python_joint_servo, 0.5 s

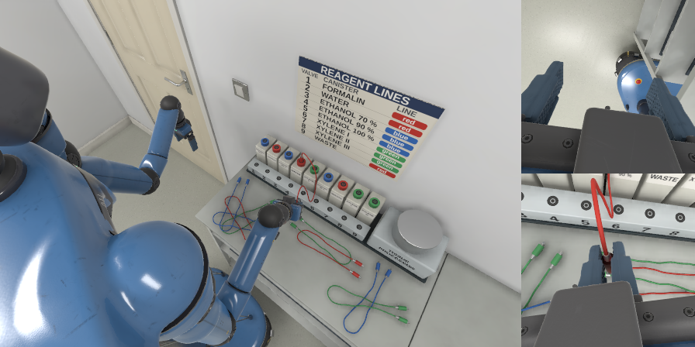R joints -9 -9 120 -6 -68 -9, 521 -166 184, 69 1 -72, 23 -95 21, 12. L joints 27 20 91 0 -112 -27, 500 428 162, 0 0 -100, 0 -100 0, 94. Torso joints 786. Base. Camera 109 -391 1065, 41 39 -82, 62 -78 -6
right.servo_j([-0.164, -0.153, 2.091, -0.113, -1.183, -0.149])
right.gripper.move(0.012)
left.servo_j([0.467, 0.357, 1.589, -0.001, -1.946, -0.467])
left.gripper.move(0.094)
torso.move(0.786)
base.move(0.000, 0.000, 0.000)

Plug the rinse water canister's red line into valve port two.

right.servo_j([-0.521, -0.048, 1.786, -0.473, -0.905, 0.465])
right.gripper.move(0.000)
left.servo_j([0.467, 0.357, 1.588, 0.000, -1.946, -0.467])
